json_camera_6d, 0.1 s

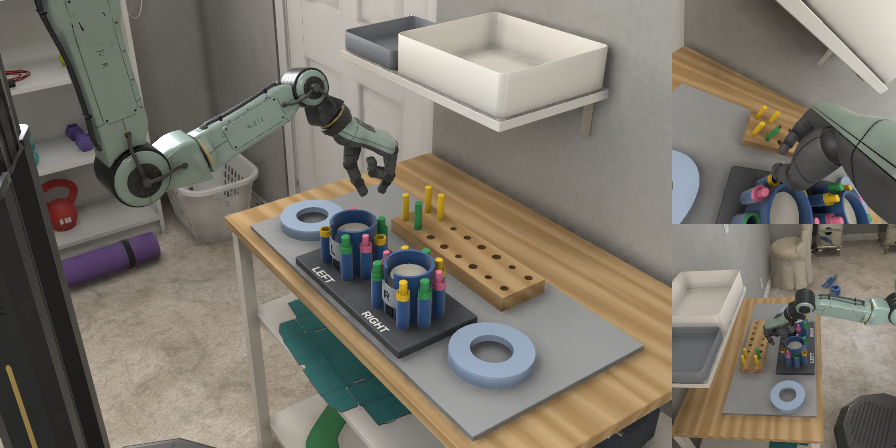R 73 -74 1493, 6 86 50, 98 -15 14, 9, tips 19 37 148, 21 75 150, 8 53 79, -13 50 71. Base. Camera 857, -4 -86 -51
{"arm": {"position": [0.073, -0.074, 1.493], "rotation": [-0.194, -0.484, 0.853, 0.979, -0.146, 0.140], "gripper": 0.009, "thumb": [0.019, 0.037, 0.148], "index": [0.021, 0.075, 0.150], "middle": [0.008, 0.053, 0.079], "ring": [-0.013, 0.050, 0.071]}, "base": [0.000, 0.000, 0.000]}

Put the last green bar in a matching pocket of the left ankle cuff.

{"arm": {"position": [0.125, -0.082, 1.510], "rotation": [-0.402, -0.449, 0.798, 0.915, -0.239, 0.326], "gripper": 0.012, "thumb": [0.020, 0.035, 0.148], "index": [0.021, 0.079, 0.150], "middle": [0.008, 0.052, 0.087], "ring": [-0.013, 0.049, 0.077]}, "base": [0.000, 0.000, 0.000]}
